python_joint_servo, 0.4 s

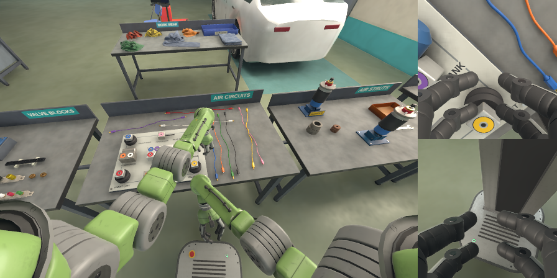R joints -41 -25 83 12 68 -140 -15, 196 -16 64, -62 -23 -75, -35 94 0, 19, tips 18 -18 147, 18 18 147, -18 18 147, -18 -18 147. L joints -16 37 32 15 33 -106 103, 617 50 125, -5 3 -100, -59 -81 1, 19, tips 18 18 146, 18 -17 147, -18 -17 146, -18 17 147. Torso joints 798. Base. Camera 107 3 859, 63 2 -78, 3 -100 0
right.servo_j([-0.724, -0.437, 1.442, 0.206, 1.190, -2.436, -0.271])
right.gripper.move(0.019)
right.move_thumb(0.018, -0.018, 0.147)
right.move_index(0.018, 0.018, 0.147)
right.move_middle(-0.018, 0.018, 0.147)
right.move_ring(-0.018, -0.018, 0.147)
left.servo_j([-0.276, 0.646, 0.563, 0.258, 0.569, -1.848, 1.802])
left.gripper.move(0.019)
left.move_thumb(0.018, 0.018, 0.146)
left.move_index(0.018, -0.017, 0.147)
left.move_middle(-0.018, -0.017, 0.146)
left.move_ring(-0.018, 0.017, 0.147)
torso.move(0.798)
base.move(0.000, 0.000, 0.000)

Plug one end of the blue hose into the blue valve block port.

right.servo_j([-0.723, -0.435, 1.441, 0.206, 1.190, -2.436, -0.271])
right.gripper.move(0.020)
right.move_thumb(0.018, -0.018, 0.146)
left.servo_j([-0.276, 0.651, 0.556, 0.257, 0.568, -1.846, 1.802])
left.move_middle(-0.018, -0.017, 0.147)
base.move(0.081, -0.009, 0.011)
